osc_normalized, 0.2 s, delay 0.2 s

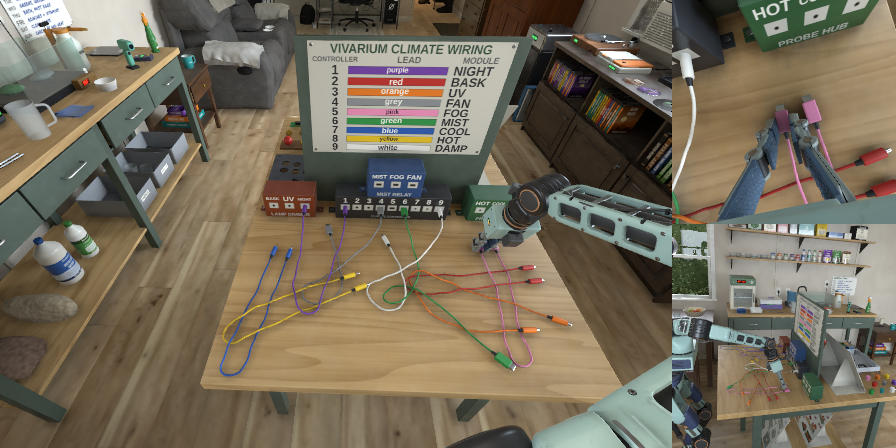R 596 -229 24, 37 1 -93, 2 -100 -1, 17. Base. Camera 1 138 668, 72 3 -70, 4 -100 0

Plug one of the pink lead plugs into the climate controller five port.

[-0.001, 0.001, 0.058, 0.000, 0.000, 0.000, 1.00, 0.000, 0.000, 0.000]
